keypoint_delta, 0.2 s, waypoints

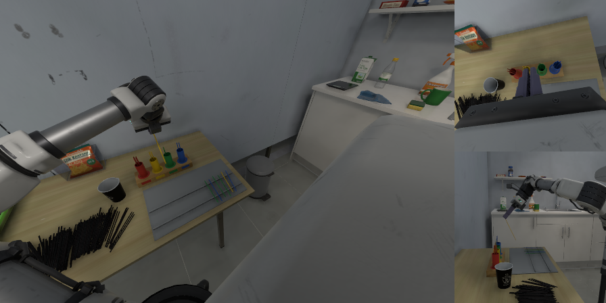R -279 302 485, -39 77 51, 81 2 59, 3. Base. Camera 570, 0 64 77, 100 0 0

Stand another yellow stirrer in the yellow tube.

R486498493485472526478471521 B500500500
